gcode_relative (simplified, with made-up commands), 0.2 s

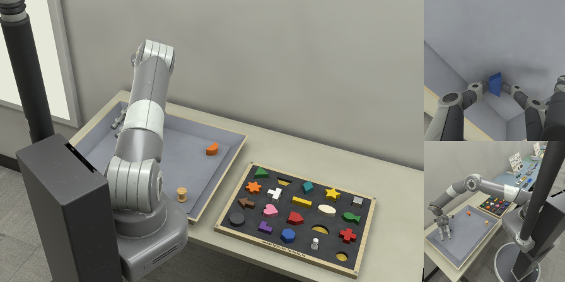R 482 568 847, -3 1 -100, -97 25 3, 24, tips 0 -24 176, 30 125 157, 0 23 178, -30 121 160. Base. Camera -369 -734 2042, 52 57 -64, 75 -66 2

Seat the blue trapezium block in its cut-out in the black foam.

G91 G1 X0.0 Y0.2 Z2.4 A0.0 B0.0 C0.0 S21.6
M100 (thumb) 0.0 -0.3 -0.8
M100 (index) 0.0 -0.9 0.9
M100 (middle) 0.0 -1.1 -0.7
M100 (ring) 0.0 -1.1 0.9
